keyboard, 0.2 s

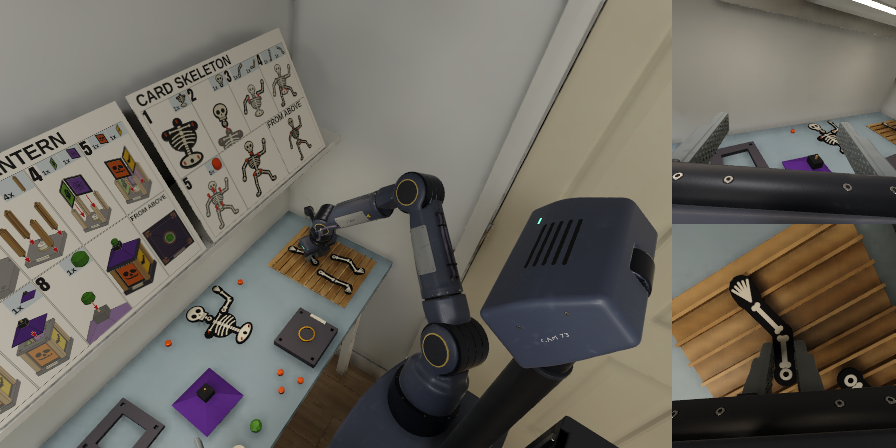R 20 1030 882, -15 97 21, 82 0 57, 20. L -214 806 204, -52 7 85, 85 -6 52, 110. Base. Camera 1053, 7 70 71, 100 -10 0

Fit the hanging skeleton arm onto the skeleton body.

R> a2 r8 s1 q1 x20
